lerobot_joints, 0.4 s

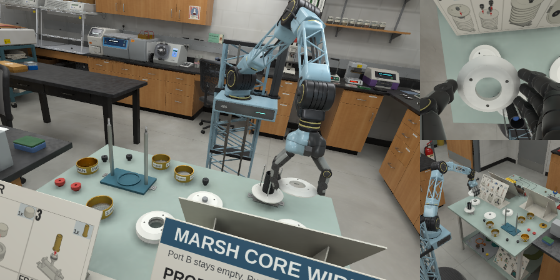R joints -39 44 -27 83 24 50 102, 806 304 185, 13 5 -99, -11 -99 -6, 118, tips 0 -74 176, 30 60 178, 0 67 178, -30 60 178. Torso joints 517. Base. Camera 1526 151 619, -89 -17 -43, -24 96 11
{"j1.pos": -39.5, "j2.pos": 44.2, "j3.pos": -27.3, "j4.pos": 83.0, "j5.pos": 24.3, "j6.pos": 50.4, "j7.pos": 102.3, "grip.pos": 78, "thumb_x.pos": 0.0, "thumb_y.pos": -74.0, "thumb_z.pos": 175.9, "index_x.pos": 30.3, "index_y.pos": 59.7, "index_z.pos": 178.5, "middle_x.pos": 0.0, "middle_y.pos": 67.5, "middle_z.pos": 178.3, "ring_x.pos": -30.3, "ring_y.pos": 60.0, "ring_z.pos": 178.1, "t1.pos": 517.5, "forward.pos": 0.0, "left.pos": 0.0, "turn_left.pos": 0.0}

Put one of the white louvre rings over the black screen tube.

{"j1.pos": -36.8, "j2.pos": 32.6, "j3.pos": -21.8, "j4.pos": 99.6, "j5.pos": 17.6, "j6.pos": 42.1, "j7.pos": 72.2, "grip.pos": 68, "thumb_x.pos": 0.0, "thumb_y.pos": -57.6, "thumb_z.pos": 177.9, "index_x.pos": 30.3, "index_y.pos": 51.3, "index_z.pos": 178.6, "middle_x.pos": 0.0, "middle_y.pos": 56.9, "middle_z.pos": 179.2, "ring_x.pos": -30.3, "ring_y.pos": 50.6, "ring_z.pos": 178.2, "t1.pos": 517.0, "forward.pos": -0.1, "left.pos": 0.0, "turn_left.pos": 0.0}
